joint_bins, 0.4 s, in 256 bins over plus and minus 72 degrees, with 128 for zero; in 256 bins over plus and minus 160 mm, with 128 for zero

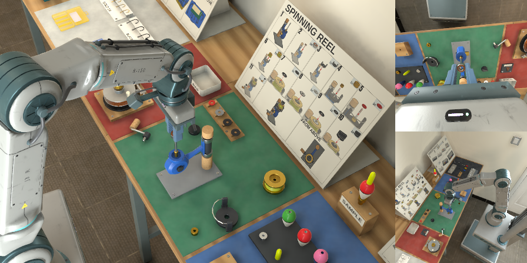R joints -11 11 13 112 -3 58 18, 451 160 201, -1 0 -100, -12 99 0, 20. Torso joints 487. Base. Camera 192 -583 1168, 25 58 -78, 92 -39 0

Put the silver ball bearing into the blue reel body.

128 132 128 132 127 120 129 0 128 128 128 128
